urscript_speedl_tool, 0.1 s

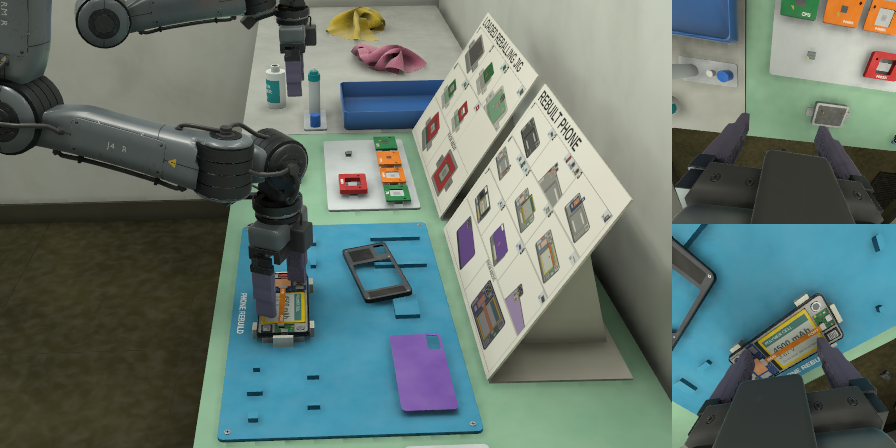R -85 668 1063, 1 100 0, -39 0 -92, 90. L -87 560 1683, 2 100 -2, -1 -2 -100, 94. Base. Camera 706, 0 47 88, 100 1 0

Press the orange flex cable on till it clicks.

speedl(in_tool([0.008, 0.021, -0.001, 0.01, 0.00, -0.73]), a=5) # right
rq_move(11) # right
speedl(in_tool([0.000, 0.000, 0.000, 0.00, 0.00, 0.00]), a=5) # left
rq_move(0) # left
set_base([0.000, 0.000, 0.00])
